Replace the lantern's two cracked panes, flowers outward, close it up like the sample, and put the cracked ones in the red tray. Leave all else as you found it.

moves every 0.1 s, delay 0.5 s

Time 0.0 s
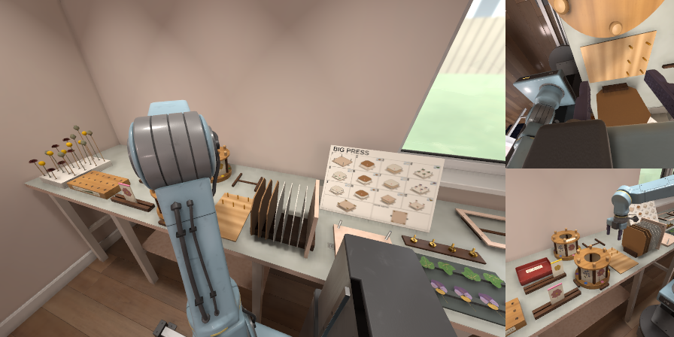C531 R447595378500600499531501595072e476530304 E428531

hold
E509503
E533511
E566521
E599532
E622539
E633543
E630542
E612536
E581526
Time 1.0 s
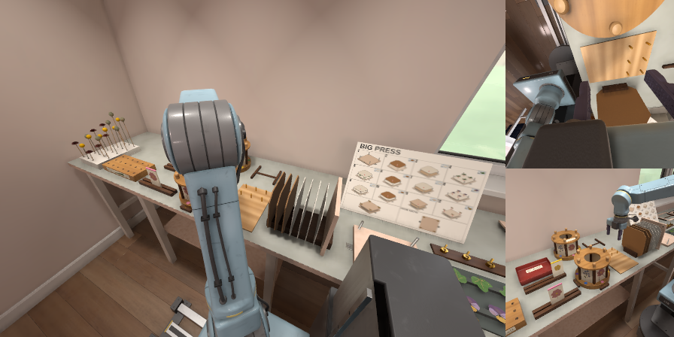C536 R483593388500600499552501585072e495528308 E441536

hold
hold
hold
hold
hold
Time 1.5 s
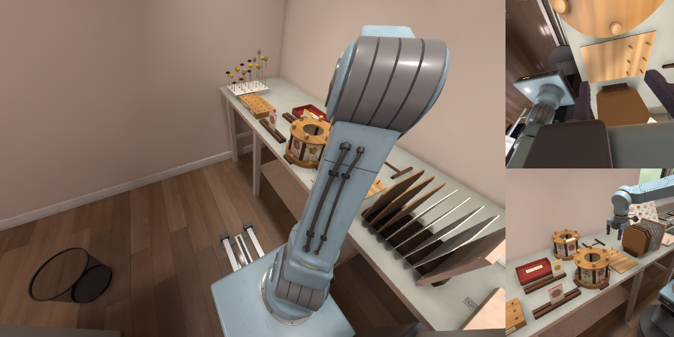C547 R579588371500600499592501540072e543523299 E476547

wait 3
R500501500
Re501494501
Re501489502
Re501486503
Re501485503
Re502484504
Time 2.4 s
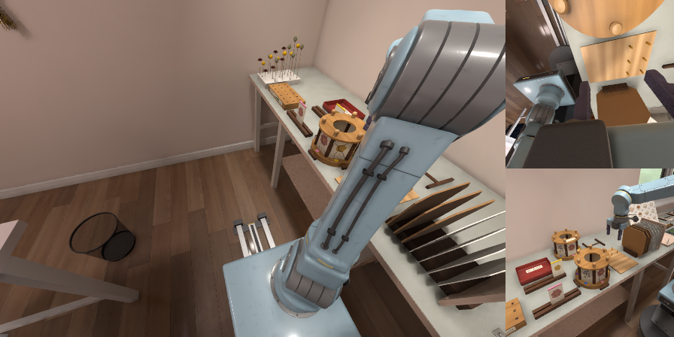C549 R594588362500600499595501530072e551522295 E482549

Re503483505
Re503482505
Re503482506
Re503482506
R500500501e503484506
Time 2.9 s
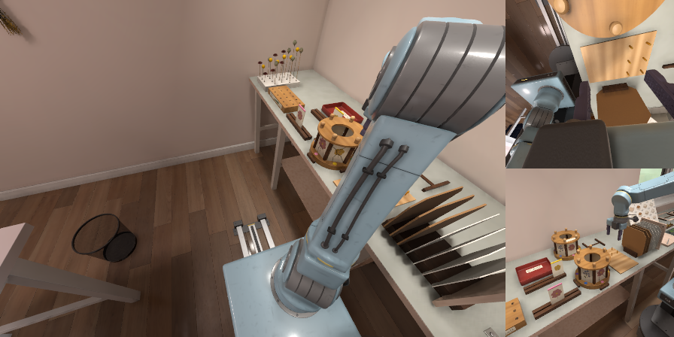C549 R594595362500600499595501530072e551522296 E482549

Re503486505
Re502488505
Re502490504
R500499500
hold
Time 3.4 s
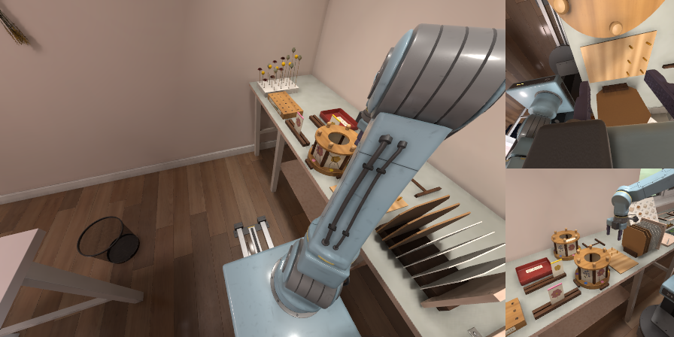C549 R594606362499600499595501530072e553523299 E482549

hold
hold
hold
hold
hold
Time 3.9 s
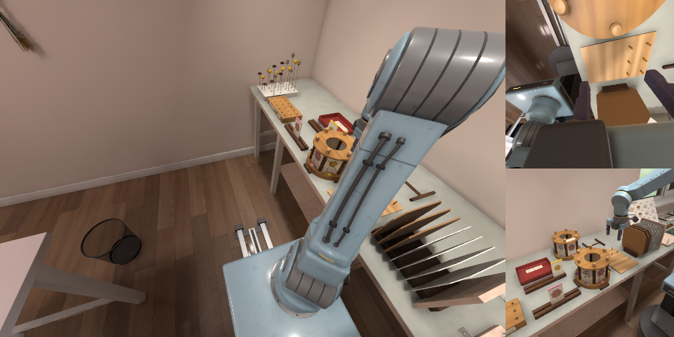C549 R594611362499600499595501530072e554525301 E482549

R499500500 B501500499
R498500500500499500500 B501500497
R497500500 B501500496
R497500499 B501500496
R497500500500499500500 B502500495
R496500500 B502500494
R496500500500498500500 B503500493
R495500500 B503500492
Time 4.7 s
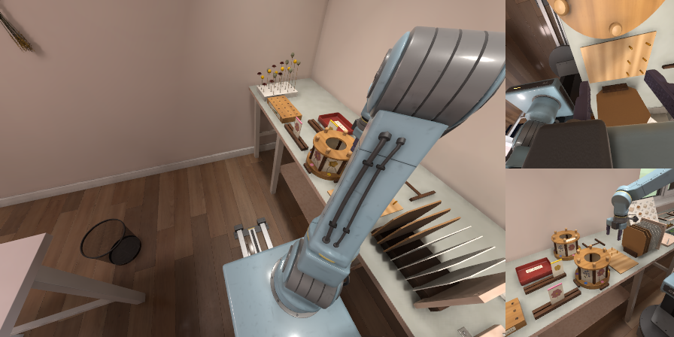C549 R593611362500600499595501531072e554524300 E482549

R494500501500498500500 B503500491
R494500500500498500500 B503500491
R493500499500498500500 B504500490
R493500500500498500500 B504500488
R493500500500498500500 B504500488
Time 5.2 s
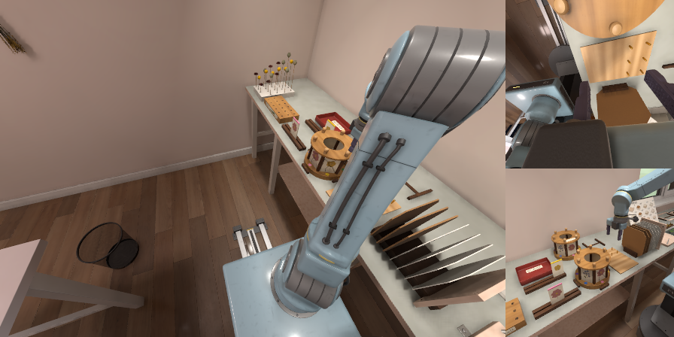C549 R592611362500600499594501533072e553524300 E482549

R492500499500497500500 B505500487
R491500499500497500500 B505501486
R492500500500497500500 B505501486
R491499499500497500500 B506500485
R491500500500497500500 B506500484
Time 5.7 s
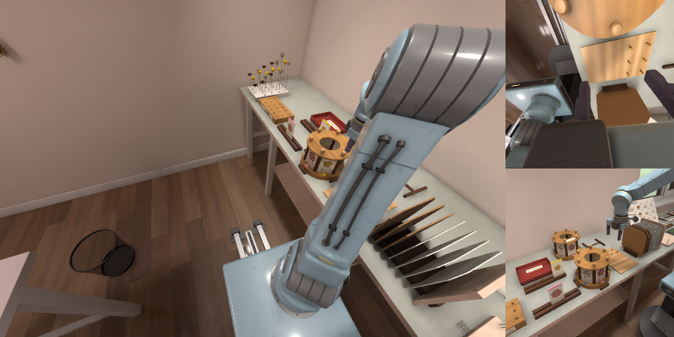C549 R588611362500600499593501536072e552524299 E482549

R490500499500497500500 B506501484
R491500498500497500500 B507501483
R489500498500496500500 B507501482
R489500499500496500500 B507501481
R489499498500496500500 B507501481
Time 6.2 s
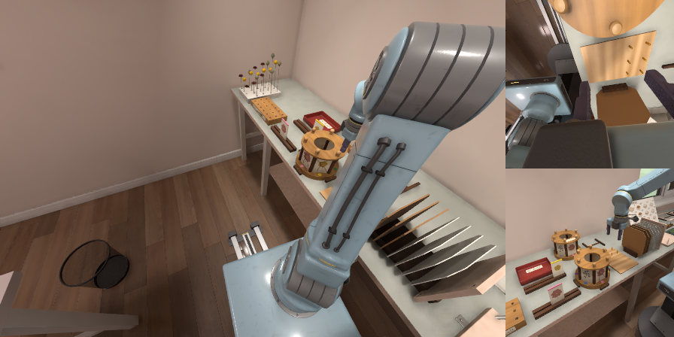C549 R583611362500600499591501542072e550523297 E482549

R491500498500496500500 B508501481
R489500497500496500500 B508501480
R489500498500496500500 B508502479
R488500498500496500500 B508502478
R489500497500496500500 B509502478
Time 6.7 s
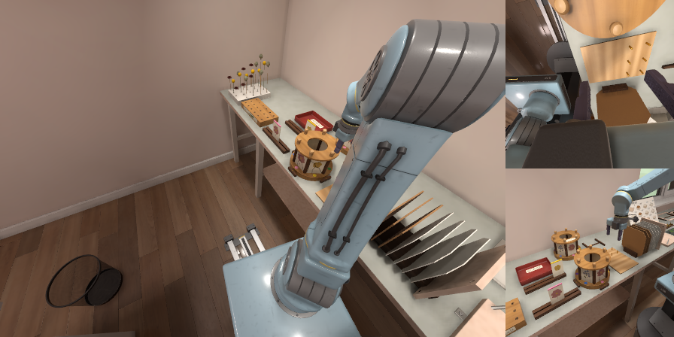C549 R578611361500600499588500548072e548522295 E482549

R489501497500496500500 B509502478
R488500497500495500500 B509502477
R489500496499495500500 B509503476
R489500496500495500500 B509503476
R489500496500495500500 B509503477
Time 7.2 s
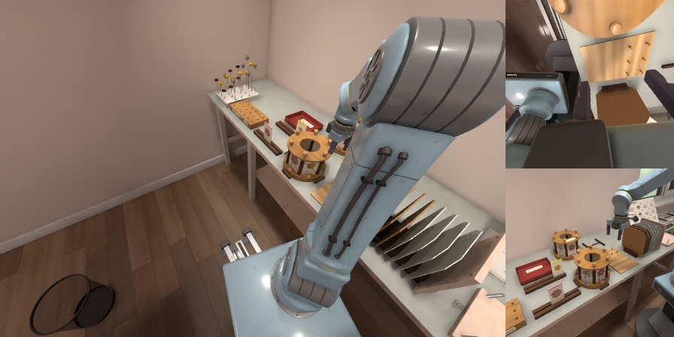C549 R572611360500600499584500554072e546521292 E482549

R490500496500496500500 B509503477
R488500496500496500500 B509503476
R490500496500495500500 B509504475
R490499495500495500500 B509504475
R490500495500495500500 B509504476
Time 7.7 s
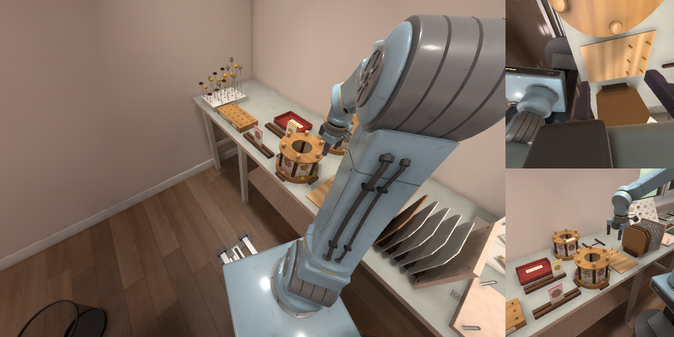C549 R566611358500600499578500562072e543520289 E482549

R490501496500495500500 B509504476
R490500496500495500500 B510504475
R491500496500495500500 B510505475
R490500495500495500500 B509505475
R490500494500495500500 B509505475
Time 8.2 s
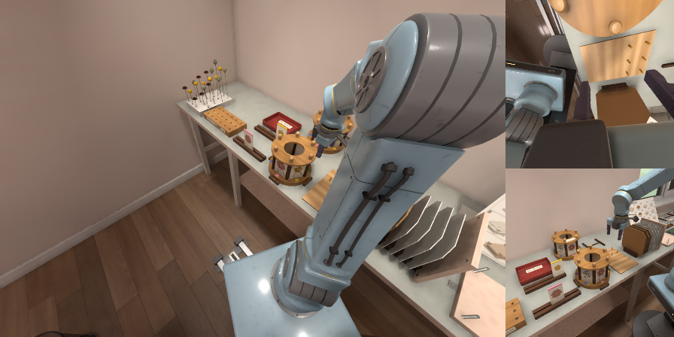C549 R560611355500600499573500569072e542520286 E482549

R492500495500495501500 B509505474
R491500496500495500500 B509505475
R492500495499495500500 B508506475
R491500495499495500500 B508506476
R492500495500495500500 B509505476
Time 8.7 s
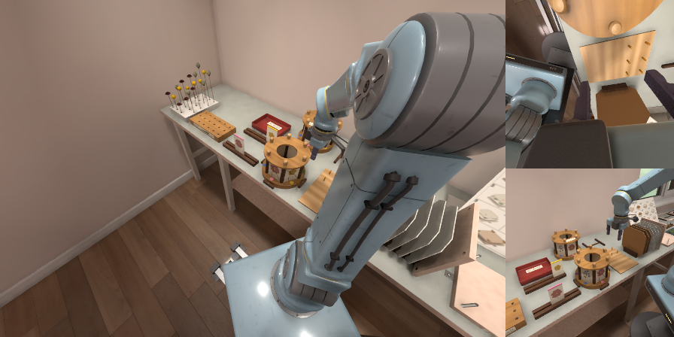C549 R554611353501600499566500575072e540519283 E482549

R493500496500495500500 B508506476
R492499495500495500500 B508506476
R492499495500495500500 B508506476
R494501497500496500500 B507506476
R492500495500496500500 B507506476
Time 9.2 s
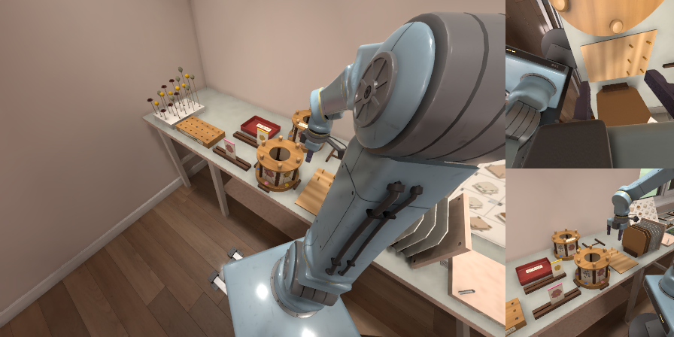C549 R550611350500600499558501581072e539519281 E482549

R494500497500495500500 B507506477
R494500496500495500500 B507506478
R495500496500496500500 B507506479
R494500496500496500500 B506506478
R494500496500496500500 B505506479
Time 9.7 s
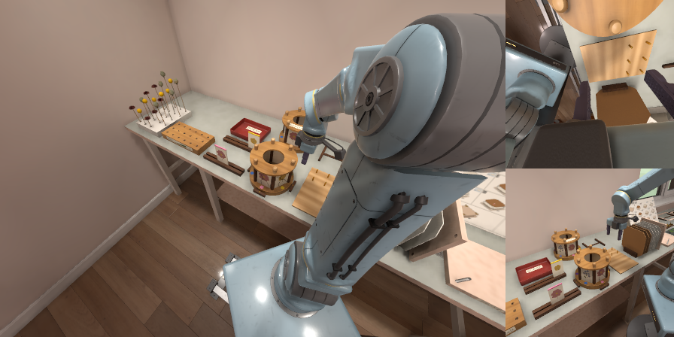C549 R546611348500600499551501586072e538519278 E482549

R495500495500496500500 B506506480
R495500497500496500500 B506506480
R494500498500496500500 B505505481
R495500496500496500500 B505505481
R496500497500497500500 B504505482
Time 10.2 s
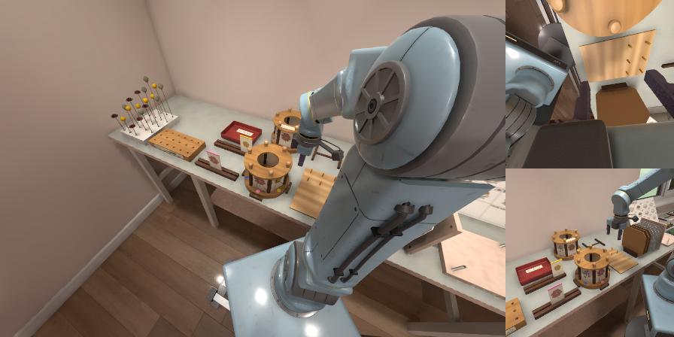C549 R542611346500600499543501590072e537519275 E482549

R495500497500497500500 B504506482
R496500497500497500500 B504505483
R496500498500497500500 B504504484
R497500498500497500500 B504505485
R497500497500497500500 B503505486
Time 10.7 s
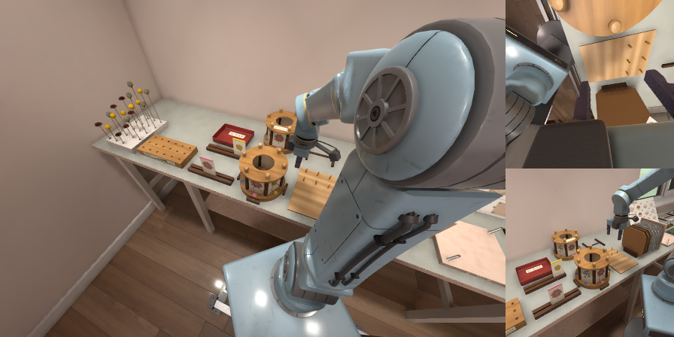C549 R540611344501600499536501593072e536519273 E482549

R496500499500497500500 B503504487
R497500498500497500500 B503503487
R497500499500498500500 B503504487
R497500498500498500500 B502504489
R498500498500498500500 B502503490
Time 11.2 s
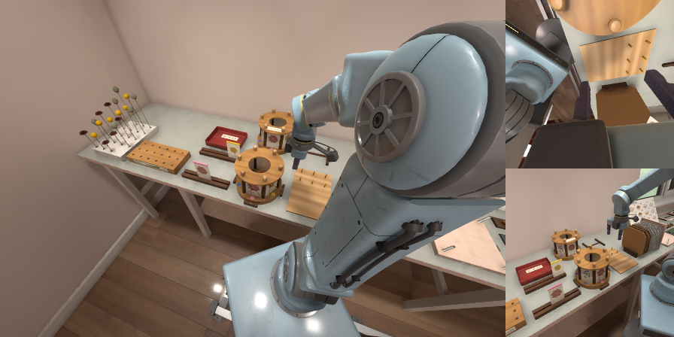C549 R538611342501600499531500595072e536519272 E482549

R498500498500498500500 B502503490
R498500499500498500500 B502503491
B502502492
R499500500500499500500 B501502493
R498500499500499500500 B501502494
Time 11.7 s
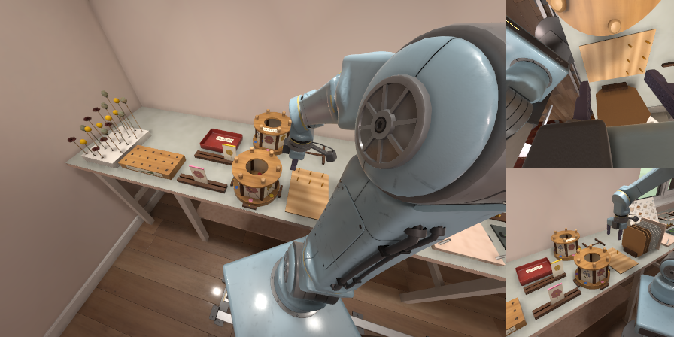C549 R536611341501600499526500597072e536519271 E482549

R498500499500499500500 B501502495
R499500500500499500500 B501501496
R499500499500499500500 B501501496
hold
B500501498
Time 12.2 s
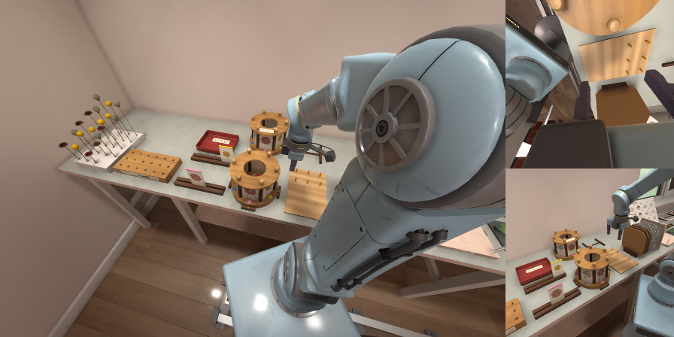C549 R535611341501600500523500597072e536519270 E482549

hold
R500500499
hold
hold
hold
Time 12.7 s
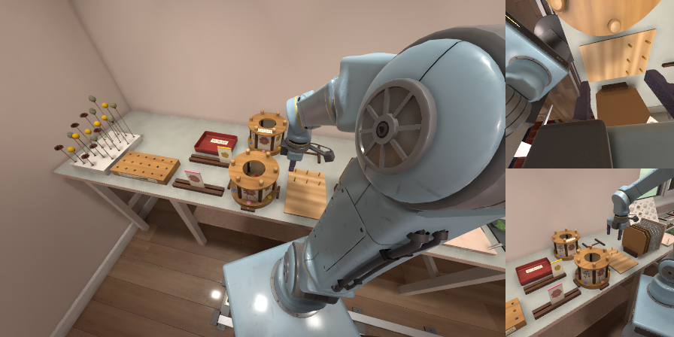C549 R534611341501600499522500598072e536519270 E482549

R495501501500508500500
R490503501500516500500
R488504501500518500500
R488504501500518500500
R488504501500518501500
R488504501500519501500
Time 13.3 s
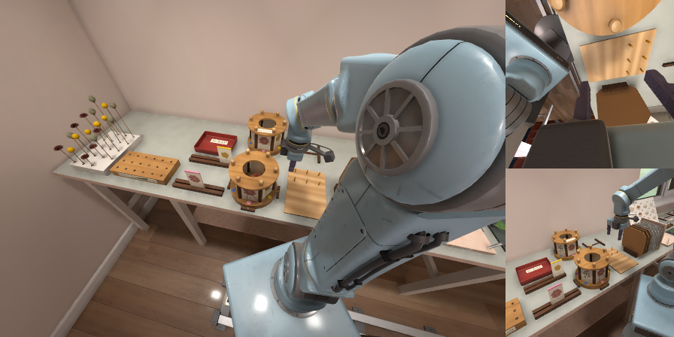C549 R534611340501600499524500597072e536519270 E482549

R488504501500519500500
R488505501500518500500
R488505500500519500500
R489505500500519500493
R489505500500518500500
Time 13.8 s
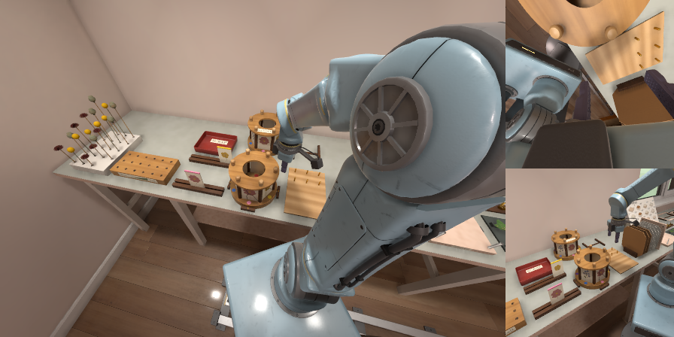C549 R528613341500600499556501583072e535519273 E482549

R489505501500518501488
R490505500500518501500
R490505500500519500491
R489505500500518500500
R489505500500519500491
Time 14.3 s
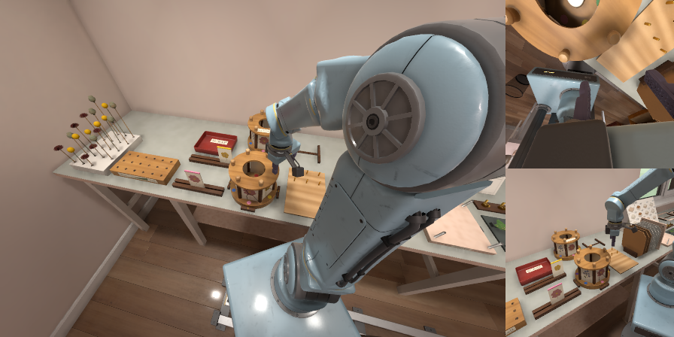C549 R521616341500600499581500558066e535519276 E482549

R490506499500519500500
R490506499501519500491
R490506499500518500500
R490506499500518500491
R489506500500518501500
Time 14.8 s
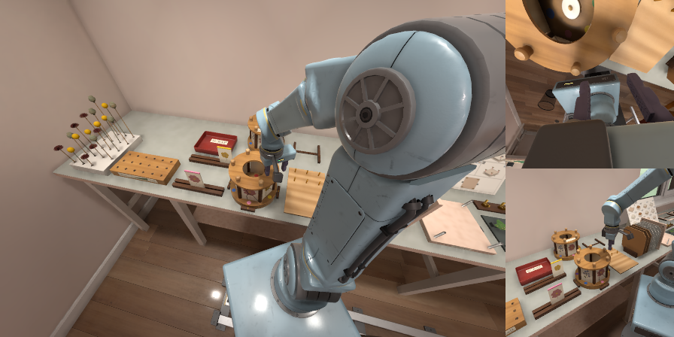C549 R515618341500600499596500527048e535519279 E482549

R490506499500517501500
R494504499500511500500
hold
hold
hold
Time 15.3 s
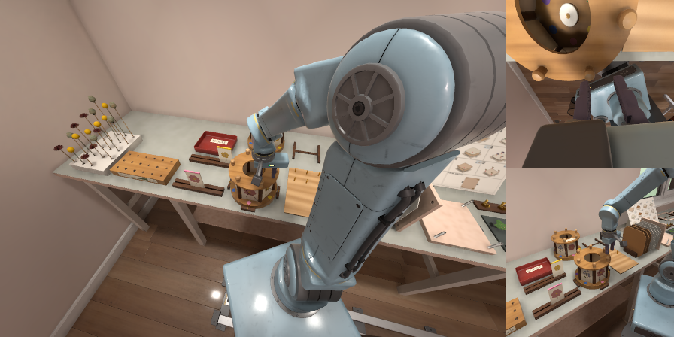C549 R511621341500600500600500495028e534519281 E482549

hold
R500507500
R500513500
R501516500
R501515499
R501514499
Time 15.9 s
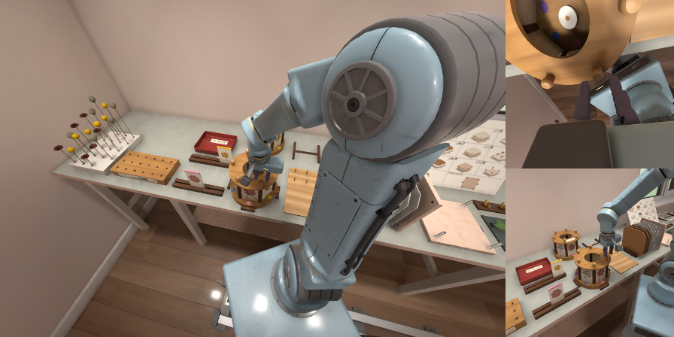C549 R508623341500600500598500479027e534519283 E482549

R501511500
R501507500
hold
hold
R500501500500500500490
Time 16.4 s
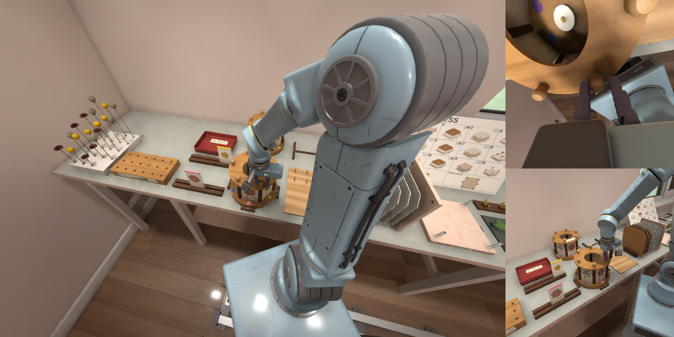C549 R508631340500600500598500479027e533520290 E482549

R500501500500500500490
R500502500500500501490
R500502500500500501481
hold
hold
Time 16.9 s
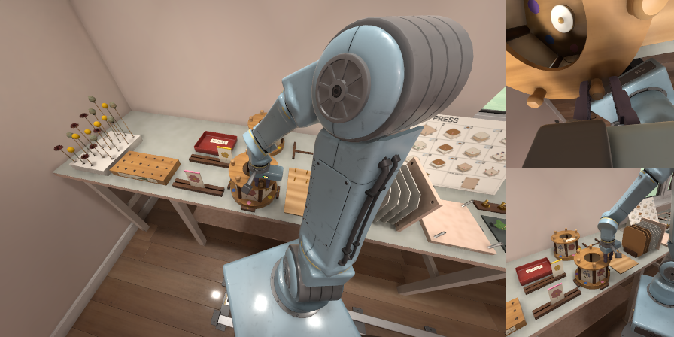C549 R508632340500600500598500479025e533521291 E482549

hold
hold
R501502500499500495500
R501502500498500490500
R501503500498500492500
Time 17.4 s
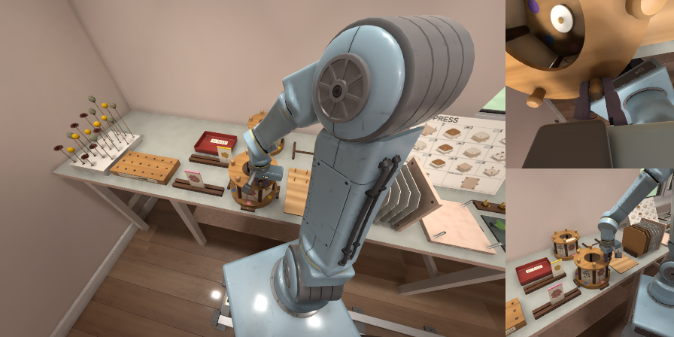C549 R508632340500600500598500479018e533521291 E482549

R501503500
hold
hold
R500491500501501502500
R502478502501501505500
R510469509501500506500
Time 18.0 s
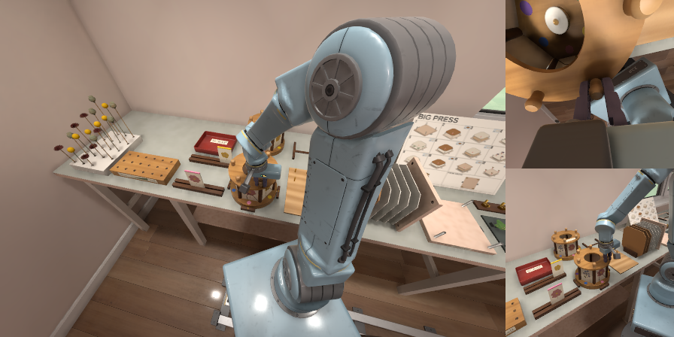C549 R509632340509600498597491479017e532521293 E482549

R519471519501500506500
R529482529
R536494535
R539501538
R540501537
R540502537
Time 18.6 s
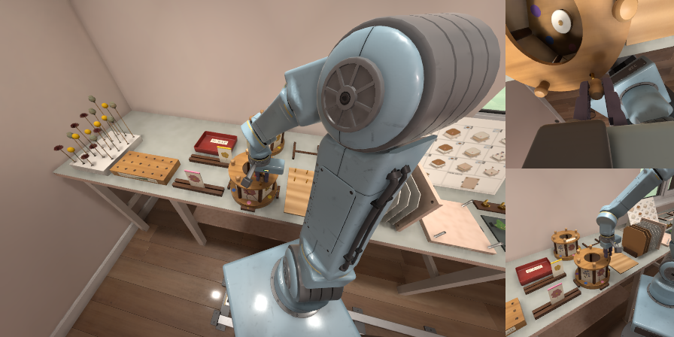C549 R512622343502600499598498478018e534519284 E482549

R539505537
R538512536
R536520534e520514536
R530531529
R523540522501500500500
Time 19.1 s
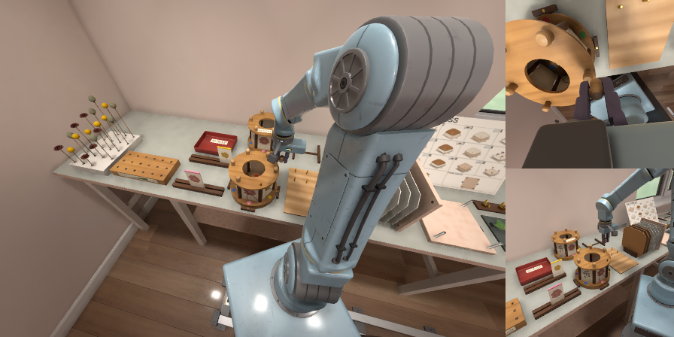C549 R532620362500600499598500478018e539522297 E482549

R515546515
R509548509
R503542504
R500530501
R499515499
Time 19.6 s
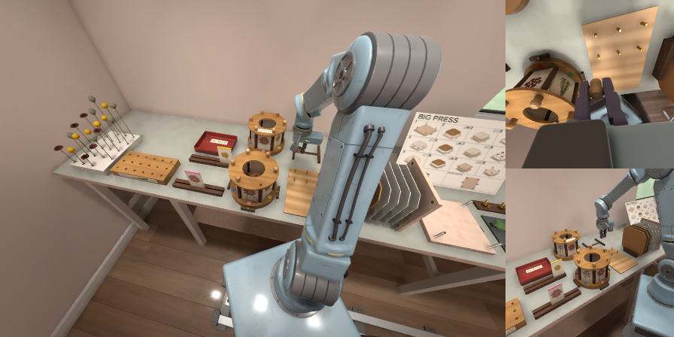C549 R550631380500600499598500478018e549531317 E482549

hold
R500500500
R500500500
hold
hold
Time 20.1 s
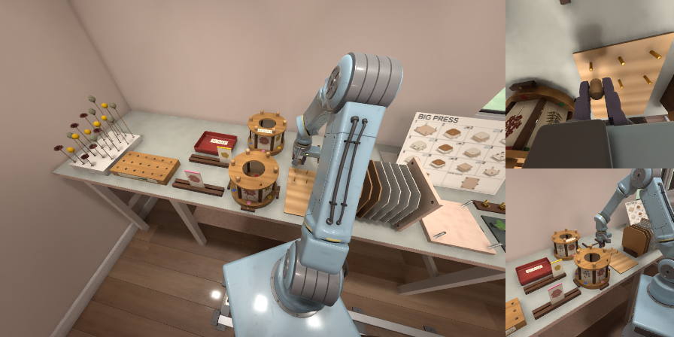C549 R554652383500600500598500478018e552539329 E482549

R497508500
R495516500
R496517501
R498514500
R499513500
R499511500
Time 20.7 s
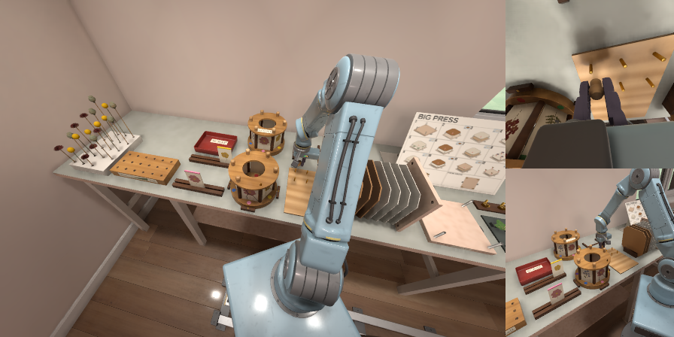C549 R554652383500600500598500478018e552540330 E482549

R500507500
hold
R500500500
hold
R500500500500500500510
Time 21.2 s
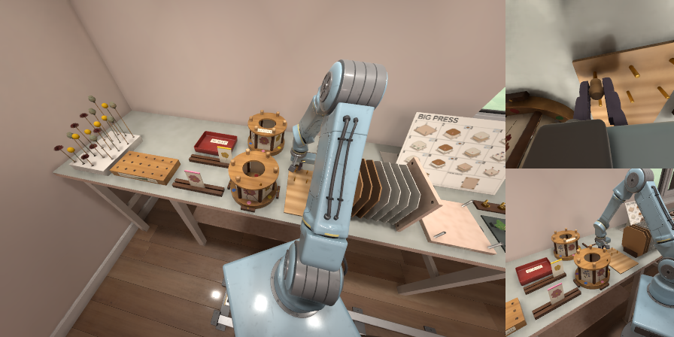C549 R552661383500600500598500478018e552543336 E482549

hold
hold
hold
hold
hold
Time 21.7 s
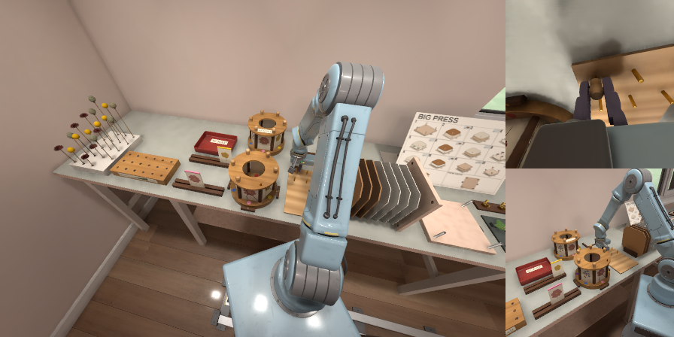C549 R552662383500600500598500478020e552544336 E482549

R499488500
R498473500
R498460499
R499451499
R497448496
R492448492
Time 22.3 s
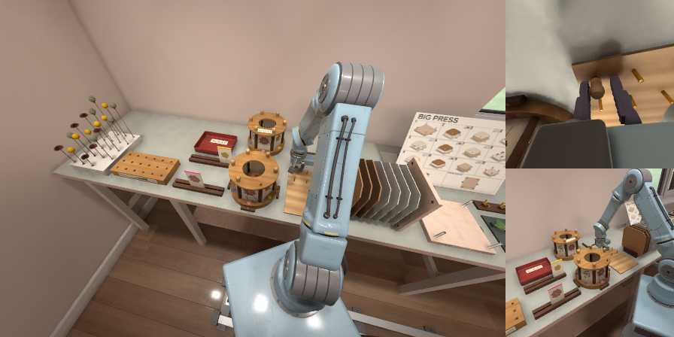C549 R552660383500600500598500478028e551543334 E482549

R483454484
R475462477
R467474469
R463486465
R461495464
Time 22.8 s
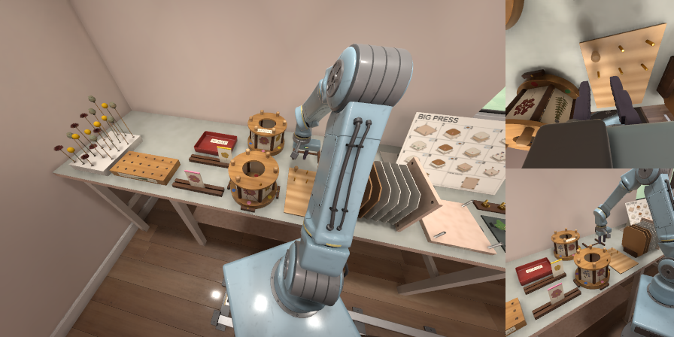C549 R550634381500600500598500478028e548531318 E482549

R462501465
R469503471
R479503480
R489501490
hold
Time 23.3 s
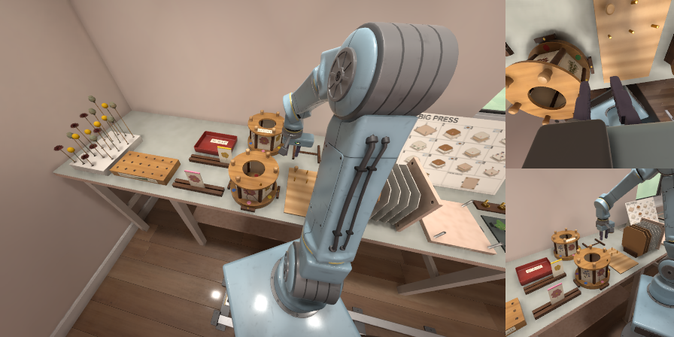C549 R532622365500600500598500478028e539523299 E482549

R500500500
hold
hold
hold
R500507501
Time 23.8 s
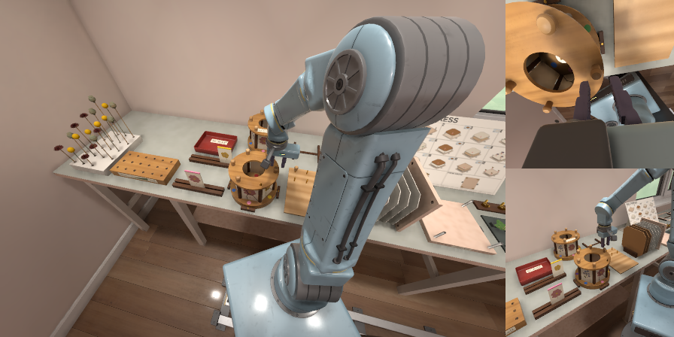C549 R522623356500600500598500478028e536521293 E482549

R499514501
R499517500
R500516500
R502514500
R502512500
R501507499
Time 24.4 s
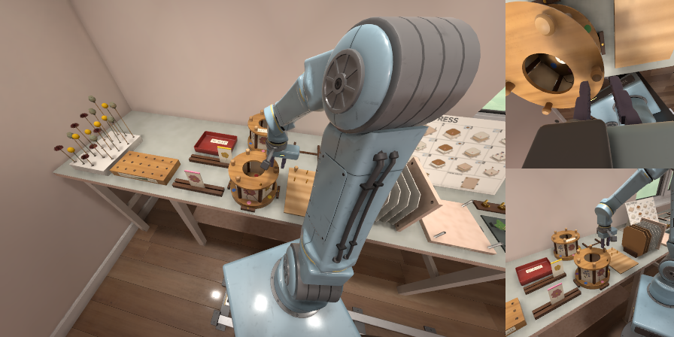C549 R522626356500600500598500478028e536522295 E482549

hold
R500501500500499500472
hold
hold
hold
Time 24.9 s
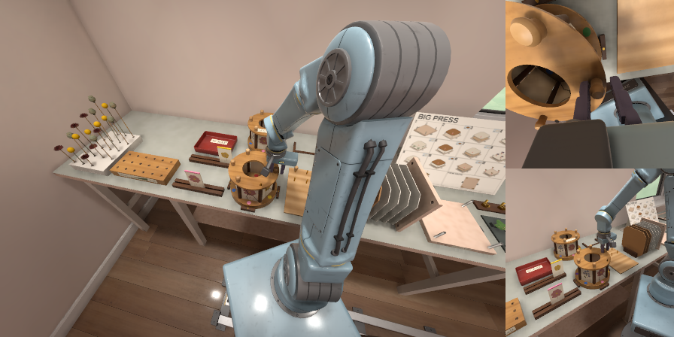C549 R523632356500600500598500478028e536523300 E482549

hold
hold
hold
hold
hold
hold
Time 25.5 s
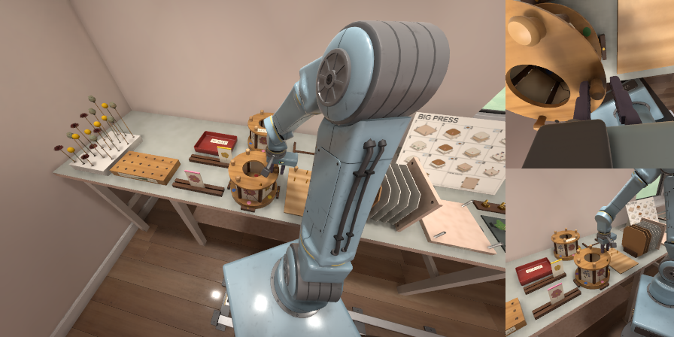C549 R523632356500600500598500479026e536523300 E482549

R500502500499500495500
R501502500498501490500
R501502500498501492500
R501503500499500497500
hold
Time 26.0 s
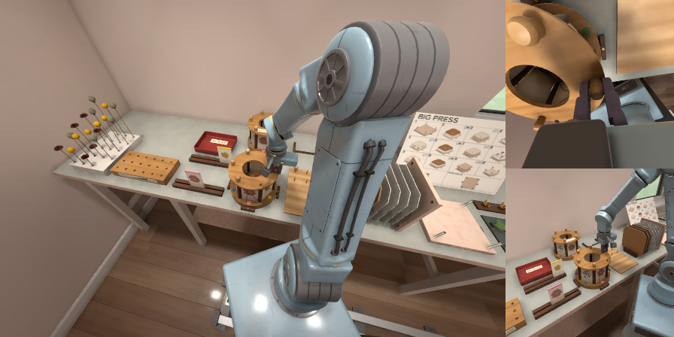C549 R523632356500600500598500479018e536523300 E482549

hold
R500490500500500503500
R501478501501500505500
R511470506502500506500
R523471514501499506500
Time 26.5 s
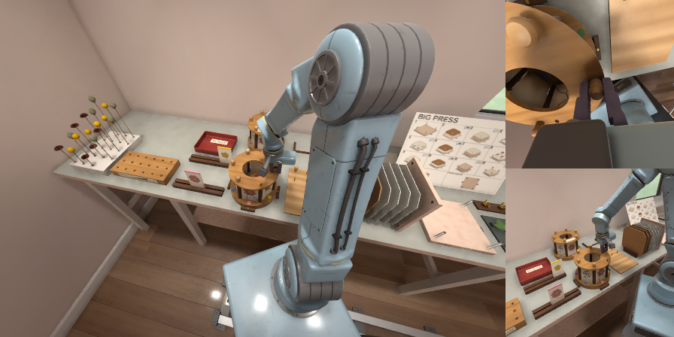C549 R523632356510600498597490479017e534523301 E482549

R536482522
R543495526500500501500
R546502527e518507522
R547506526
R546514526
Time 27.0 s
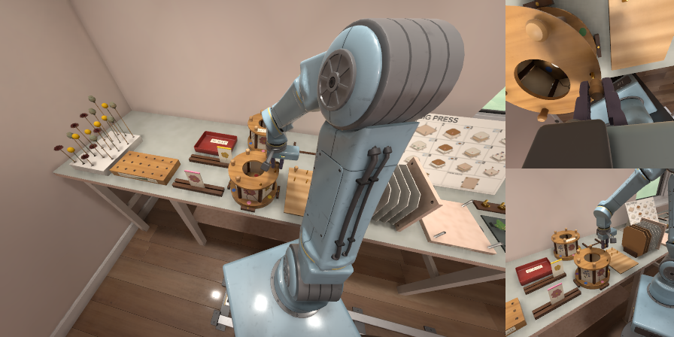C549 R525624357504600500598496479018e536522295 E482549

R541523524
R535533520
R527542516
R516548510
R510550506
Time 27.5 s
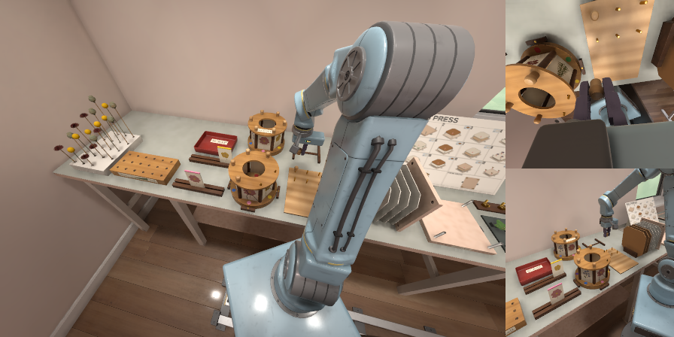C549 R550621372500600499598500479018e546525306 E482549

R503541503
R500530500
R499516499
R500505500
hold
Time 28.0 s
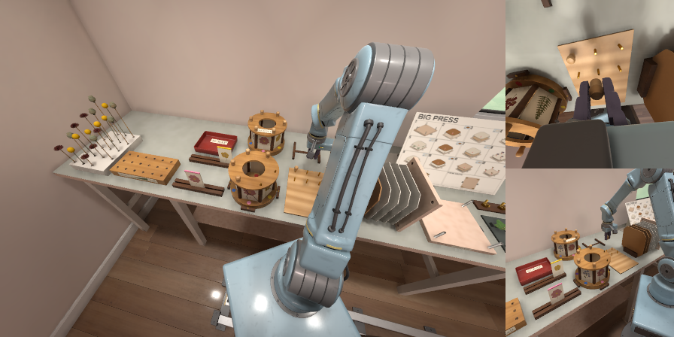C549 R565643380500600499598500479018e556536324 E482549

hold
hold
R500506500
R500513500
R500515500
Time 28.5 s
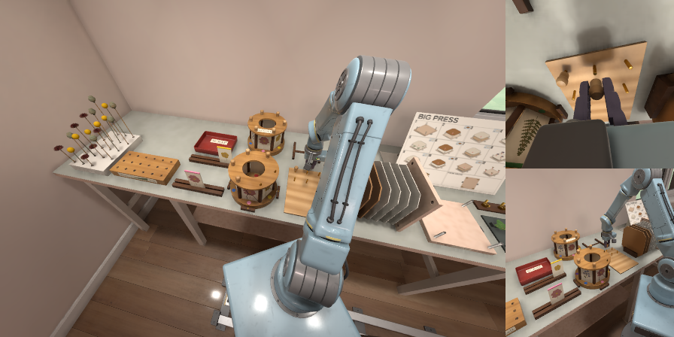C549 R566653380500600500598500479018e557539329 E482549

R500512499
R500511499
R500511500
R500507500
hold
hold
